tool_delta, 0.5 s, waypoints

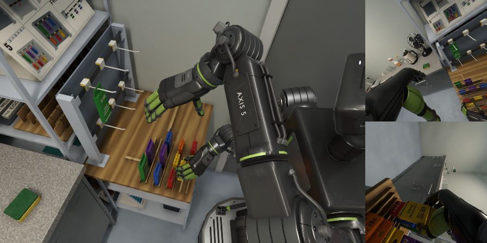R 36 882 427, -74 64 20, -26 1 -97, 47, tips 15 15 124, 21 76 125, 4 77 125, -12 71 122, -28 73 109. L 2 461 370, 0 100 0, 100 0 -2, 96, tips 15 12 123, 21 -106 124, 4 -106 125, -13 -107 122, -28 -104 102. Base. Camera 1044, 3 80 59, 100 -4 0

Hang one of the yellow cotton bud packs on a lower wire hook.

R402442500500500500485t501511499i500492499m500496499r500500500l500500500 L500499501500500500500 B500500500
